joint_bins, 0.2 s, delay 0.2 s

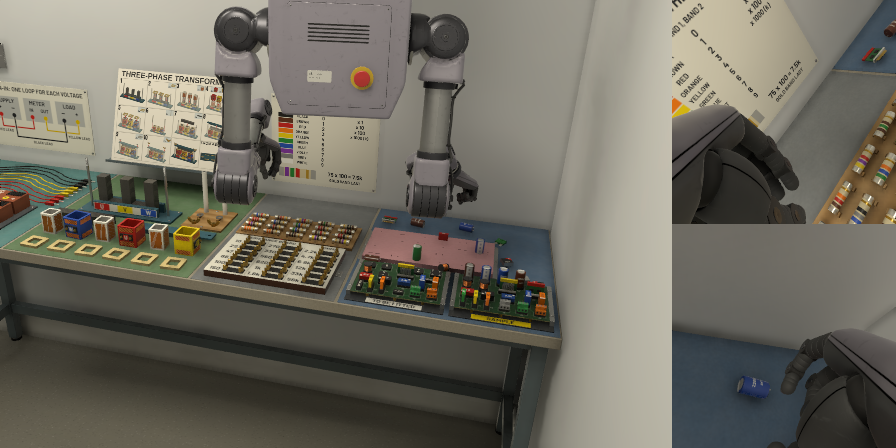R joints -18 -1 109 -32 -67 54, 351 -344 88, 0 -2 -100, 66 -75 2, 25, tips 16 19 109, 23 74 110, 5 43 74, -11 40 66, -27 38 59. L joints -13 2 128 22 -83 -31, 372 215 158, 0 0 -100, -82 58 0, 12, tips 15 -34 125, 22 -61 125, 5 -61 125, -11 -40 66, -27 -38 60. Torso joints 608. Base. Camera -1428 -64 844, 91 4 -42, 6 -100 3

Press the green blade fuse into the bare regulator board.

135 131 116 122 115 157 66 128 128 128 128 128 128 128 128 128 128 128 128 128 128 128 128 128 128 128 128 128 31 128 128 128 128 128 128 128 128 128 128 128 128 128 128 128 128 128 128 128
